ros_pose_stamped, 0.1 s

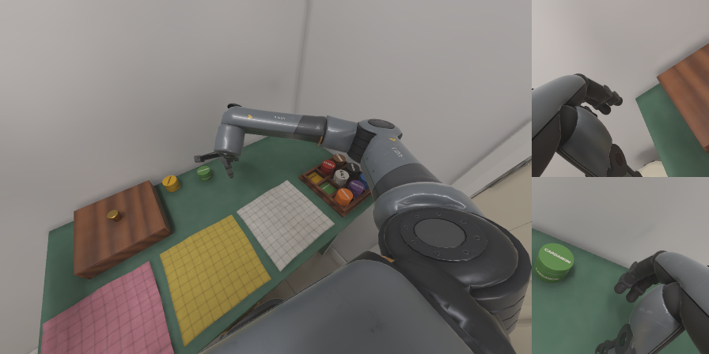R 605 -116 899, 3 -1 -100, 98 -20 3, 63, tips 17 7 124, 27 86 125, 6 86 125, -13 40 66. L 420 438 1059, 0 -1 -100, -96 -26 0, 96, tips 17 13 122, 29 -106 123, 6 -107 125, -18 -107 121. Base. Head -26 49. Camera 120 -34 1377, 59 -29 -75, -44 -90 0
right_pose: {position: {x: 0.6055, y: -0.1161, z: 0.8987}, orientation: {x: 0.775, y: 0.632, z: 0.008, w: 0.012}}
right_gripper: {position: 0.0631}
right_thumb: {thumb_x: 0.0169, thumb_y: 0.0067, thumb_z: 0.1237}
right_index: {index_x: 0.0272, index_y: 0.0863, index_z: 0.1249}
right_middle: {middle_x: 0.0056, middle_y: 0.0863, middle_z: 0.1247}
right_ring: {ring_x: -0.0131, ring_y: 0.0400, ring_z: 0.0663}
left_pose: {position: {x: 0.4196, y: 0.4375, z: 1.0593}, orientation: {x: 0.795, y: -0.607, z: 0.001, w: 0.002}}
left_gripper: {position: 0.0960}
left_thumb: {thumb_x: 0.0168, thumb_y: 0.0126, thumb_z: 0.1220}
left_index: {index_x: 0.0291, index_y: -0.1060, index_z: 0.1235}
left_middle: {middle_x: 0.0056, middle_y: -0.1069, middle_z: 0.1246}
left_ring: {ring_x: -0.0180, ring_y: -0.1070, ring_z: 0.1210}
base: {forward: 0.0000, left: 0.0000, turn_left: 0.000}
head: {pan: -0.451, tilt: 0.851}

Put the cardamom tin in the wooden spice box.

right_pose: {position: {x: 0.6273, y: -0.0875, z: 0.8985}, orientation: {x: 0.764, y: 0.645, z: 0.014, w: 0.014}}
right_gripper: {position: 0.0633}
right_thumb: {thumb_x: 0.0166, thumb_y: 0.0061, thumb_z: 0.1238}
right_index: {index_x: 0.0274, index_y: 0.0861, index_z: 0.1249}
right_middle: {middle_x: 0.0056, middle_y: 0.0861, middle_z: 0.1247}
right_ring: {ring_x: -0.0133, ring_y: 0.0399, ring_z: 0.0658}
left_pose: {position: {x: 0.4197, y: 0.4377, z: 1.0591}, orientation: {x: 0.795, y: -0.607, z: 0.001, w: 0.003}}
